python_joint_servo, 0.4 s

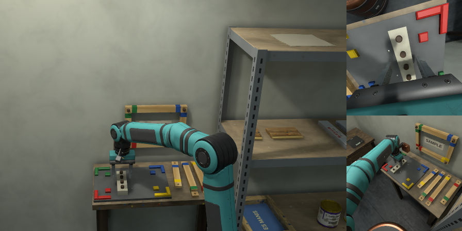R joints -50 8 101 0 71 32, 488 506 862, 0 0 -100, -30 95 0, 62. Base. Camera -1076 93 1882, 91 11 -40, 15 -99 5
arm.servo_j([-0.869, 0.137, 1.764, 0.003, 1.241, 0.560])
arm.gripper.move(0.062)
base.move(0.000, 0.000, 0.000)

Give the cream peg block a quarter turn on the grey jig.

arm.servo_j([-0.868, 0.146, 1.790, 0.003, 1.206, 0.559])
